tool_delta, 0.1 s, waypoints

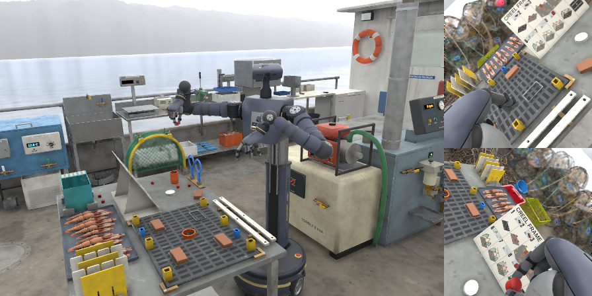R -275 403 1855, 0 100 0, -57 0 -82, 5, tips 15 33 124, 15 61 125, 7 45 64, -10 41 58, -22 41 52. L 119 528 1565, 0 100 1, 97 0 26, 96, tips 15 12 123, 23 -106 124, 6 -106 125, -10 -40 66, -21 -39 60. Base. Camera 829, -1 29 96, 100 3 0

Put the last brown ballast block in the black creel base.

R500500500500500501495t500507498i501492498m500500500r500500500l501499500 L501500500500500499500t500500500i500500500m500500500r500500501l500500500 B557493354
